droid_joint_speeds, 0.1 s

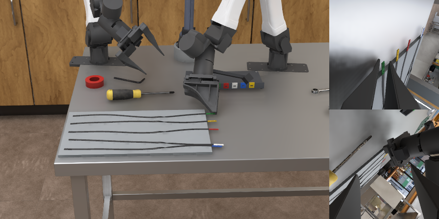R joints 27 -36 159 -1 62 29, 253 -93 81, 46 75 -47, -42 65 63, 75. L joints 50 16 137 -17 126 -60, 399 100 8, 81 -5 -59, 58 -6 81, 14. Camera 1754 105 754, -87 -9 -48, -10 99 -1

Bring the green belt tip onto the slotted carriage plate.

[0.00, 0.00, 0.00, 0.00, 0.00, 0.00, 0.00, -0.04, 0.04, -0.09, 0.05, -0.06, -0.04, 0.82]
